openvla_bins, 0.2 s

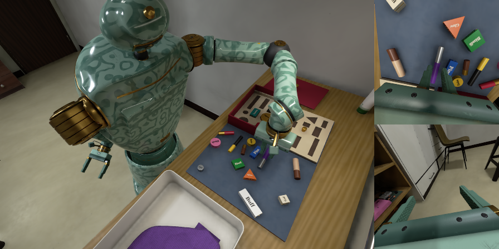R -512 262 996, -31 88 -37, -93 -19 33, 110. L 287 100 663, 9 66 75, -79 -41 46, 23. Base. Camera 1367, -9 -66 -74

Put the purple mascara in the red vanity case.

128 128 128 128 128 128 255 129 132 133 128 128 128 54 128 128 128
